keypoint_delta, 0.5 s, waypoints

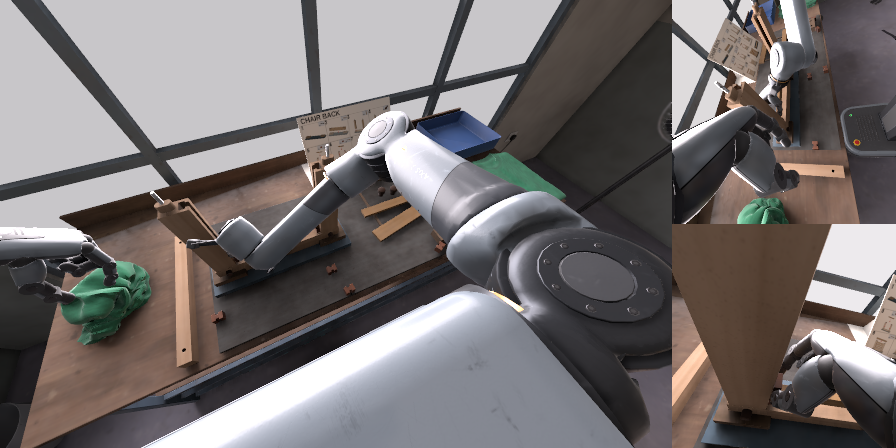R -308 585 325, -36 92 -13, -17 7 98, 12, tips 16 26 124, 25 63 125, 6 45 64, -14 43 56. L -426 374 133, -9 95 -30, -57 -30 -76, 21, tips 17 -21 123, 26 -72 125, 6 -44 75, -13 -41 67. Base. Head -24 55. Camera 741, 0 82 57, 100 0 0

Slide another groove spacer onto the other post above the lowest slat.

R527470511500500493498501505t501497500i501507500m500499511r500498509 L505656500556510509527503534t500500500i500500500m500500500r500500499 B500500500
